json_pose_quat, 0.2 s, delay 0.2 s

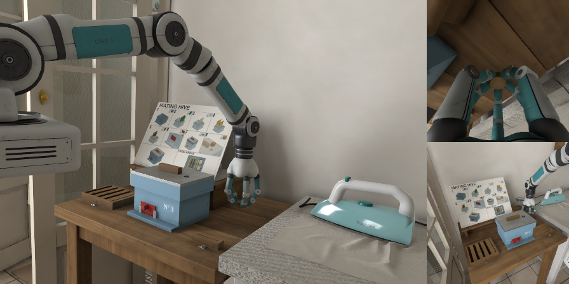R 738 62 870, 0 0 -100, 11 -99 0, 27, tips 0 -21 146, 20 -7 146, 13 18 146, -13 18 145, -21 -6 146. Base. Camera -25 -698 1227, 63 76 -15, 77 -63 5
{"arm": {"position": [0.738, 0.062, 0.870], "rotation": [0.000, -0.999, -0.053, -0.001], "gripper": 0.027, "thumb": [0.000, -0.021, 0.146], "index": [0.020, -0.007, 0.146], "middle": [0.013, 0.018, 0.146], "ring": [-0.013, 0.018, 0.145], "little": [-0.021, -0.006, 0.146]}, "base": [0.000, 0.000, 0.000]}

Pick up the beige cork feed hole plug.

{"arm": {"position": [0.725, 0.071, 0.943], "rotation": [-0.006, -0.991, -0.134, -0.006], "gripper": 0.013, "thumb": [0.000, -0.001, 0.134], "index": [-0.007, 0.002, 0.128], "middle": [-0.004, -0.006, 0.128], "ring": [0.003, -0.004, 0.128], "little": [0.007, 0.002, 0.128]}}
